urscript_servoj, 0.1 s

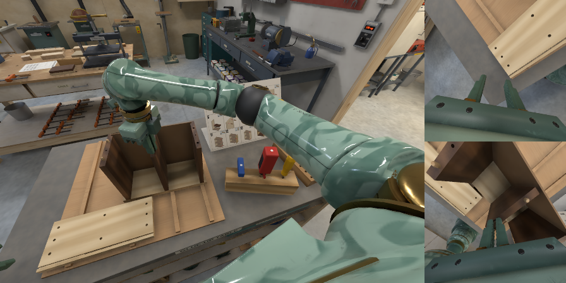R joints 81 15 -72 84 123 -129 66, 487 -49 1117, 0 0 -100, 72 -69 0, 6. L joints 27 70 -38 121 77 -86 3, 428 359 1011, 40 0 -92, -84 -41 -36, 40. Torso joints 440. Base. Head -30 45. Camera 106 -41 1479, 61 -35 -71, -50 -87 0
servoj([1.4216, 0.2554, -1.2623, 1.4577, 2.1528, -2.2599, 1.1501]) # right
rq_move(241) # right
servoj([0.4768, 1.2193, -0.6592, 2.1069, 1.3443, -1.4952, 0.0551]) # left
rq_move(162) # left
set_torso([0.440])
set_base([0.000, 0.000, 0.0000])
set_head([-0.5247, 0.7857])

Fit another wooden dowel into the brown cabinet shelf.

servoj([1.4207, 0.2544, -1.2609, 1.4523, 2.1509, -2.2601, 1.1451]) # right
rq_move(213) # right
set_base([0.000, 0.000, -0.0002])
set_head([-0.5219, 0.7853])
